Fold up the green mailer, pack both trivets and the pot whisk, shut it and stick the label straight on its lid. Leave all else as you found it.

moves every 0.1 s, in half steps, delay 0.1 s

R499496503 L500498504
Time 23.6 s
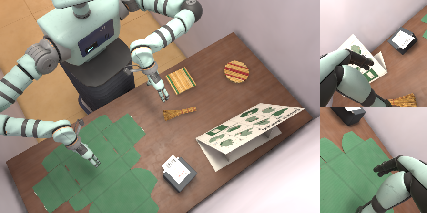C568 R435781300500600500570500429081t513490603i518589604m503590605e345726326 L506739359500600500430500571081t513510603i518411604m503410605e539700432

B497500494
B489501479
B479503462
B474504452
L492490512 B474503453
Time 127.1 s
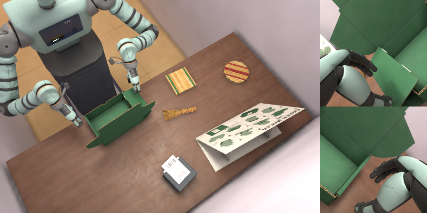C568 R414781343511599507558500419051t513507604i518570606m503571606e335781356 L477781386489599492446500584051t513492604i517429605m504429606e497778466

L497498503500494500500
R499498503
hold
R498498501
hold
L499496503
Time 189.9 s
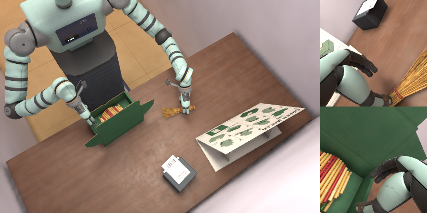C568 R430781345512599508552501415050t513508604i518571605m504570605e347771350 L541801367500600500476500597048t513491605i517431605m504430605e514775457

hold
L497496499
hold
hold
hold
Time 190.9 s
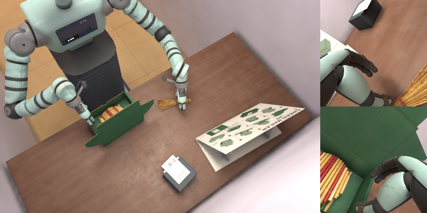C568 R430781345512599508552501415050t513508604i518571605m504570605e347771350 L536803375501600499477501597048t513491605i517431605m504430605e513778464

L479526534501504502500t500498500i500502500m500503500
L488532520t500497500m500501500
L497538508t500492499i500505500m500502500
L498536501t500499500i500501500
L498528501t500495500i500504500m500503500
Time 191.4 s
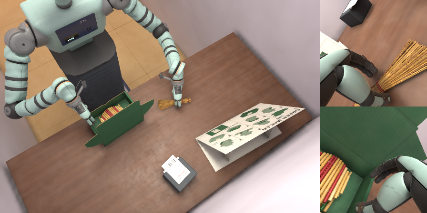C568 R430781345512599508552501415050t513508604i518571605m504570605e347771350 L532812380500600500479500598040t513486604i517434605m504432605e510782473

L498514501t500502500i500499500m500501500
hold
Lt500496500i501505500m500505500
hold
Lm500505500
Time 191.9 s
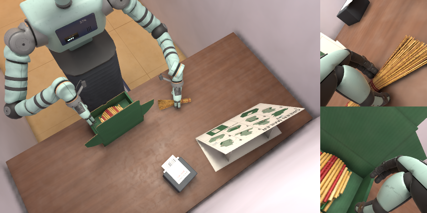C568 R430781345512599508552501415050t513508604i518571605m504570605e347771350 L532815380500600500479500598038t512486604i518436605m504436605e509783473

Lt500495500i500505500m500505500
Li500505500m500505500
Lt500495500i500506500m500505500
Lt500494500i500506500m500505500
Li500507500m500505500
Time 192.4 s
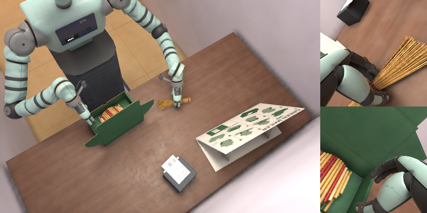C568 R430781345512599508552501415050t513508604i518571605m504570605e347771350 L532814380500600500479500598029t512484605i518442606m504444605e509783473

Lt501493499i500507499m500505500
Lt501493499i500508499m500505500
L500504504t500499500i499508499m500500499
Lt500496499i499504499m500501499
Lt501490498i499507498m500503499
Lt502485496i499510496m500505498
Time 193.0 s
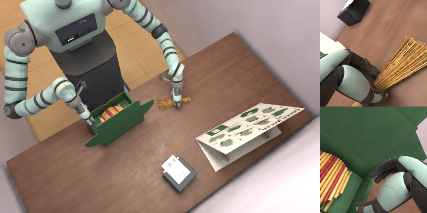C568 R430781345512599508552501415050t513508604i518571605m504570605e347771350 L532814380500600499479501598022t512481605i518446606m504447605e509783473

Lt501485496i500511496
Li500512496m500506498
L501492504
L501476502e504498494
L500450500t501488497i499509497m500505498e510490492
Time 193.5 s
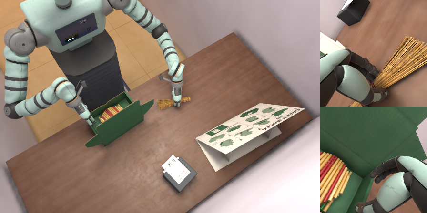C568 R430781345512599508552501415050t513508604i518571605m504570605e347771350 L532814380500600500479500598019t512479604i518446605m503448605e509783473

L499430503t501489498i499507498m500504499
L495416504
L491410505
L482418515500494500500t501487497i500508498
L465430531500480500500t501486496i500509497m500505498
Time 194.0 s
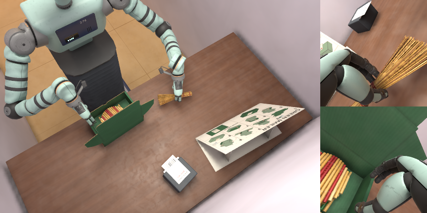C568 R430781345512599508552501415050t513508604i518571605m504570605e347771350 L532796381500600500479500598020t512480605i518447605m503448605e515777471

L443448537501472502500t501484496i499510497e505496513
L426470531501472502500t501485496i499510497e495508504
L416486515500476500500e489512487
L411498498500480500500
L410504488501482502500
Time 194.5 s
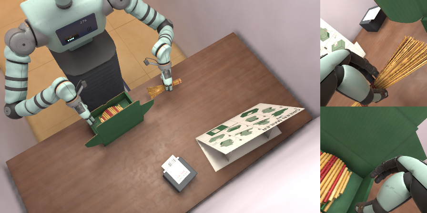C568 R430781345512599508552501415050t513508604i518571605m504570605e347771349 L516784388501600499458501591019t512479605i517447606m503448605e516777473

L411504485501482502500
L420502486501486502500
L436502488500488500500
L457502495500492500500
L480498499
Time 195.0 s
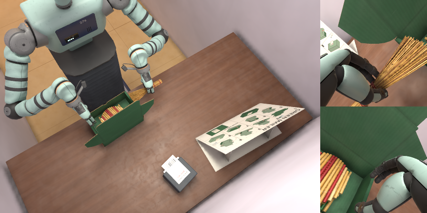C568 R430781345512599508552501415050t513508604i518571605m504570605e347771349 L494786384501600499444501583019t512479605i517447606m503448605e509781461

Lt501487497i500509498
Lt500489497i500507498m501504498
hold
hold
hold
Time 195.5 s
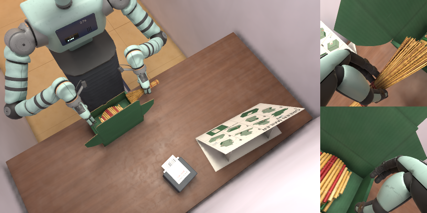C568 R430781345512599508552501415050t513508604i518571605m504570605e347771350 L491786384500600500444501583020t512480604i518447606m504448605e508782459

L500500504
hold
hold
hold
B500495501
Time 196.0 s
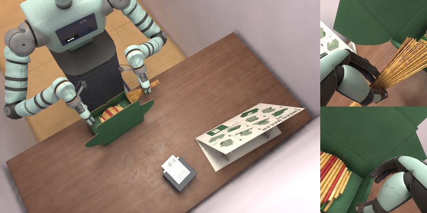C568 R430781345512599508552501415050t513508604i518571605m504570605e347771350 L491787384500600500444500583020t512480604i518447606m504448605e508782460

B499483505
B498468510
Lt502488498m500504499 B498458514
B498458514
B498466510
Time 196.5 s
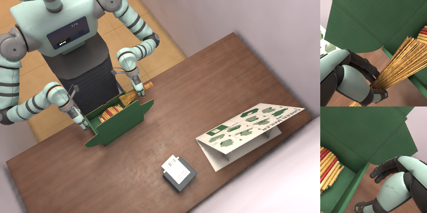C568 R421781338512599508555501416050t513508604i518571605m504570605e339771342 L481786379500600500441501581020t512480605i518447606m504448605e497782455

L508498505 B499482505
hold
hold
hold
hold
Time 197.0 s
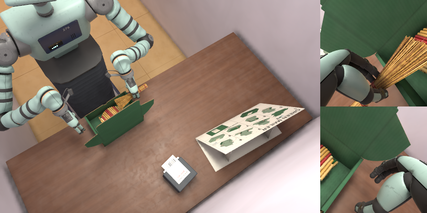C568 R419781336511599508556501417050t513508604i518571605m504570605e335771335 L478787378500600499440500580020t512480605i518447606m504448605e490782454

hold
hold
hold
hold
hold
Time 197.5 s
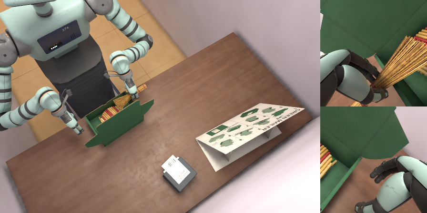C568 R417781335512599509556501417050t513508604i518571605m504570605e334771336 L476786377500600500440500580020t512480605i518447606m504448605e490782453

L482496481
L460494458
L441492435
L429494422t501487497i500508498
L430500424t501486496i500509497m500505498
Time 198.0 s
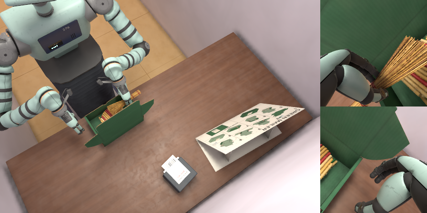C568 R417781335511599508556501417050t513508604i518571605m504570605e334771336 L467786366500600500440500580020t512480605i518447606m504448605e485782442

L441512437t501484496i499510497
L464540462
L486564486
L497568499e515504522
L500560504e514502520
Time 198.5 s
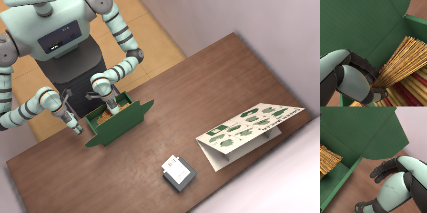C568 R417781335512599508556501417050t513508604i518571605m504570605e334771336 L456797353501600500440500580019t512479605i517447606m504448605e478781431

L501544504
L501528502t501489497i500507498m500504498
L499512503t500496499i500503499m500501499
L500502504501500502500t500501500i500499500m500499500
Lt500501500i500498500m500499500
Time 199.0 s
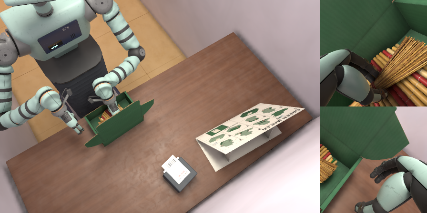C568 R417781335512599508556501417050t513508604i518571605m504570605e334771336 L456806353501600499440501580020t512480605i518447606m504448605e480781434

L501502502t500502500i500498500m500498500
Lt500502500i500497500m500497500
Lt500506500i500491500m500492500
Lt501512500i500485500m500487500
Lt501513500i500484500m500487500
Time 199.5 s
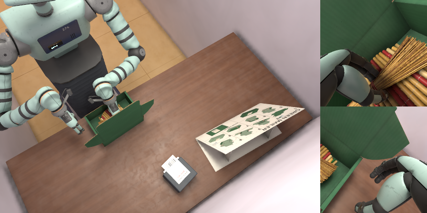C568 R417781335512599508556501417050t513508604i518571605m504570605e334771336 L456806353500600500440500580028t512483604i517442605m503442605e480781434

Lt501511500i500487500m500489500
Lt501507500m500493500
hold
Lt500497500i500499500m500498500
Lt500489499i500506500m500502500
Lt500483499i500510500m500505500
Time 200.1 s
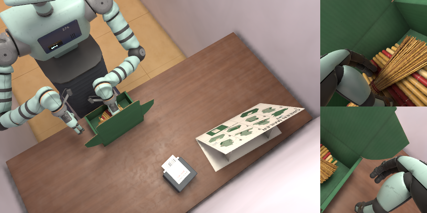C568 R417781335512599508556501417050t513508604i518571605m504570605e334771336 L456806353500600500440500580054t513495604i518428605m503430605e480781434

Lt501483499i500511500m500505500
L499496503t501487498i500510499m500505499
L500476504t500495499m500503500
L500448504t499510501i500497500m500499501
L499420503i500494501m500497501
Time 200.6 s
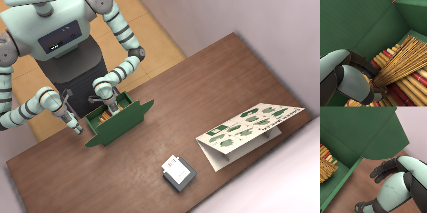C568 R417781335511599509556501417050t513508604i518571605m504570605e334771336 L457804353500600500440500580025t514476603i518440604m504436604e479781434

L498406501e488484464
L501420502e490484468
L501444502i500499500e488490475
L499470503
hold
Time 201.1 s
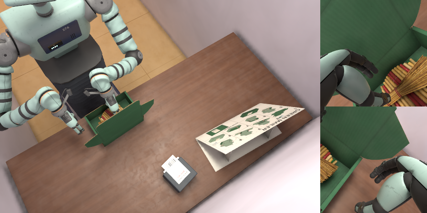C568 R417781335512599508556501417050t513508604i518571605m504570605e334771336 L457784353500600500440500580041t513487604i518434605m504433605e476779427

hold
hold
B496502500
L501496502 B485508500
B472515500
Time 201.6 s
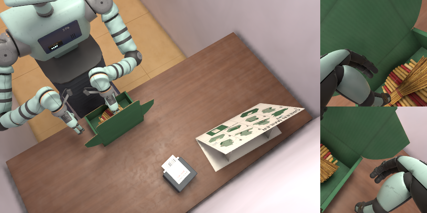C568 R417781336511599509556501417050t513508604i518571605m504570605e334771336 L456784354500600501440499580042t513488604i518434605m504433605e475779427

B463520500
B461522501
B468518501
B480511500
hold
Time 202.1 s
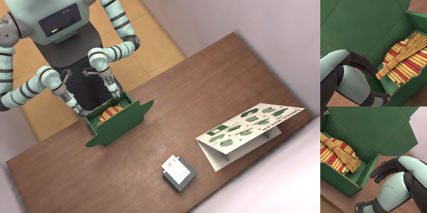C568 R414779360512599507556500417050t513508604i518571605m504570605e331771356 L453782378500600499440501580042t513488604i518434605m504433605e473779447

hold
hold
hold
hold
hold
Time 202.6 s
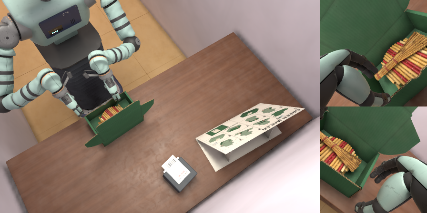C568 R414781357512599509556501417050t513508604i518571605m504570605e331771358 L454783375500600500440500580042t513488604i518434605m504433605e472779449

hold
hold
hold
Re512526519
Re527556541
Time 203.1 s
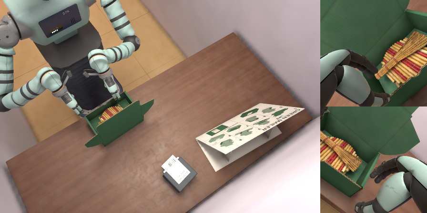C568 R414781358512599509556501417050t513508604i518571605m504570605e331771358 L453783376500600500440500580042t513488604i518434605m504433605e472779449

Re537564552
Re542562559
Re545554560
Re531534542
hold
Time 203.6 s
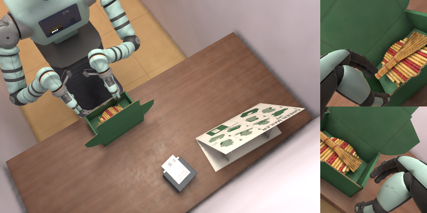C568 R414781358512599509556501417050t513508604i518571605m504570605e340786372 L453783376500600500440500580042t513488604i518434605m504433605e472778449

hold
R503492497494490500500t500498500i500502500m500503500 L506478493483508496500t500503500i500497500m500497500
R506488489487478499500t500495500i500505500m500506500 L514458486466516490500t500508500i500492500m500492500
R511484483480468499500m500505500 L519448482459522488500t500513500i500488500m500488500
R514482480476462499500 L520446479456524487500i500490500m500490500
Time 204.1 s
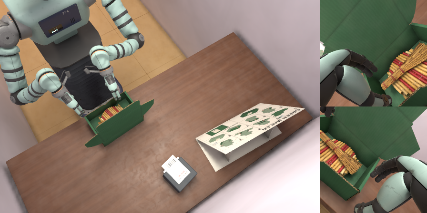C568 R415780356511599503565495424056t513505604i518574605m504574605e340787373 L456778373504599484447516583052t513492604i518428605m503428605e478776451

R513480478474458499500 L521446477454524486500
R513480478474458499500 L521446477454524486500
R513482478474458499500 L521446477453524488500
R512482476474456499500e488490490 L521446477453524488500e541476544
R512482476474456499500 L521448477453524488500
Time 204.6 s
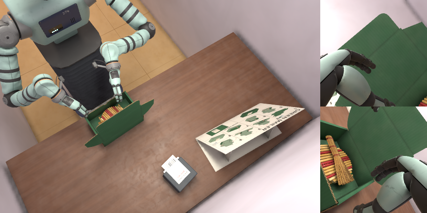C568 R419775348514598484589481459060t513503604i518576605m504576605e335783369 L462763365508581442470557576068t513501604i518420605m503420605e492769462

R512482476473458497500 L522448474452524486500
R512482476473458497500 L524448474452524486500
R512482476474456499500 L524450474454524488500
R512482476474456499500e501486485 L524458474457522489500
R510482475474458499500e506488487 L525466471462520491500
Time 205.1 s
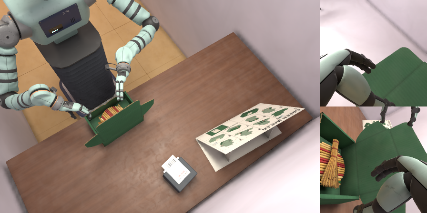C568 R423771341525591468597475505060t513503604i518576605m504576605e332779365 L468748356500548412495587548068t513501604i518420605m503420605e497767470

R510482475474458499500 L532480462479512495500
R512482476474456499500 L539492451
R511484474474456499500 L539498451498500501500
R511482474474458499500 L533504457
R510482475474458499500 L519514476
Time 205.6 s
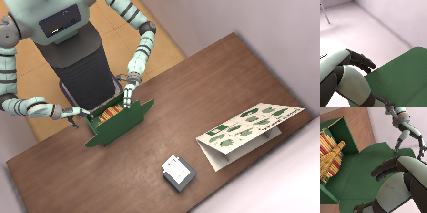C568 R427766333541582461585481549060t513503604i518576605m504576605e334774360 L477745344495537407502593536068t513501604i518420605m503420605e493769464

R510482475474458499500e528482485 L505520496497498499500
R512482476473458497500 L497518508491498493500
R513484478476462499500 L491514510480500486500i500502500
R508488482481472501500 L490512512470500477500t501508499
R505492485487482501500 L488514513461500472500t502510499i500506501
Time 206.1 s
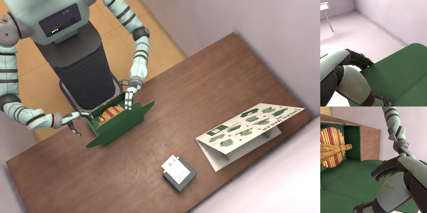C568 R431762326557573461560495580060t513503604i518576605m504576605e341767355 L478748343497526404510596526063t511494605i517416604m503420605e485777461

R502494493494490500500 L488516513458500469500t502512499i501507501
L489516515457498467500t503513499i501508501
L490518512456498470500t503515499i501509502
L492520512460500473500t503516498
L491524514480500486500t504518498m502503500
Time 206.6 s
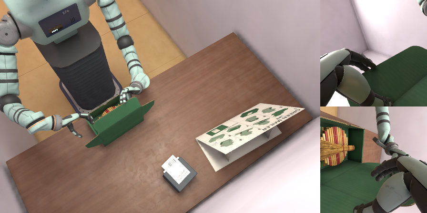C568 R431761324559571462555499584060t513503604i518576605m504576605e342765354 L475750347499488401538592488066t513498605i518421606m502417605e463788456

L487526522503498503500t500506499i500502500m502502500
L483526528518500514500t499489501i499502500m501500500
L481526529528500522500t499478502i499505500m500502500e499524552
L481528529534500528500t499475500i499510500m500505500
L484528525539502530500t499501500i500496499m499501500
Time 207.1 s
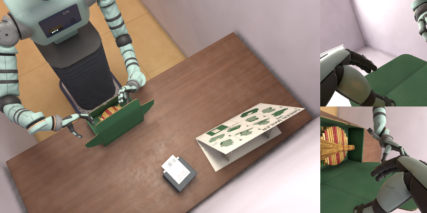C568 R431761324559571462555499584060t513503604i518576605m504576605e342765354 L470759353501499400529596500057t514494605i517428606m504421605e460793463

L486524520537502529500t499511499i500491499
L489520517530500523500
L494510511518500512500m500499500
hold
L499496503500500500500
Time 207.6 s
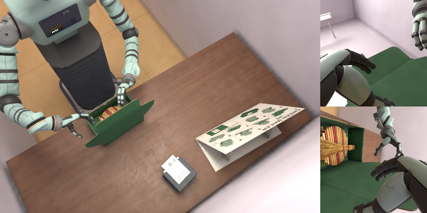C568 R431761324559571462555499584060t513503604i518576605m504576605e342765354 L468766357498525403510596525067t512500604i517421605m503421605e468794475

L498494505
L489478517497500497500
L479462529493500494500t500497500i500503500m500503500
L480464538497496497500t500495501m500501500
L485474540505492502500t501486501i500509501m500505500
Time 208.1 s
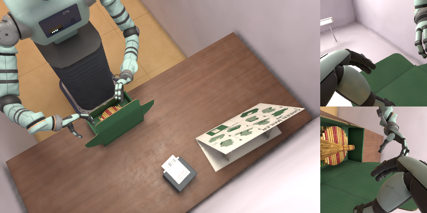C568 R431761324559571462555499584060t513503604i518576605m504576605e342765354 L465761361499523403512597523064t513499604i517422605m503422605e469794478

L492484529517484511500t500497500i500502500m500501500
L501488515528474517500t500491500i500506500m500504500
L508494510541466523500t500505499i500497499m501500500
L512498510549458526500m500499500
L519498510559450531500m500499500
